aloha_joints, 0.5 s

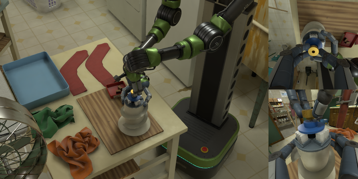R joints 0 1 76 88 -64 -5, 623 -67 158, 90 40 -17, 41 -91 0, 81, tips 0 -50 145, 12 48 147, -12 49 146. L joints -22 43 56 39 -102 94, 627 -65 232, -4 5 -100, -44 -90 -2, 21, tips 0 22 144, 12 -17 146, -12 -15 146. Torso joints 745. Base. Camera 1493 619 1309, -56 -44 -70, -62 79 0
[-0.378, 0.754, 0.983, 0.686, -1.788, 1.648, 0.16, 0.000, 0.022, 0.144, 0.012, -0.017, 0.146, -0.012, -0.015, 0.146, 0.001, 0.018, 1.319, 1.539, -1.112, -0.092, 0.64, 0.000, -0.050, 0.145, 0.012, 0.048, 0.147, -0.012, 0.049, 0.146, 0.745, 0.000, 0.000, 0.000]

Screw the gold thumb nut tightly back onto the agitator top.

[-0.440, 0.544, 1.358, 0.280, -1.323, 2.699, 0.04, 0.000, 0.016, 0.143, 0.012, -0.011, 0.144, -0.012, -0.011, 0.144, 0.001, 0.019, 1.312, 1.538, -1.112, -0.093, 0.53, 0.000, -0.025, 0.143, 0.012, 0.027, 0.145, -0.012, 0.028, 0.145, 0.744, 0.000, 0.000, 0.000]
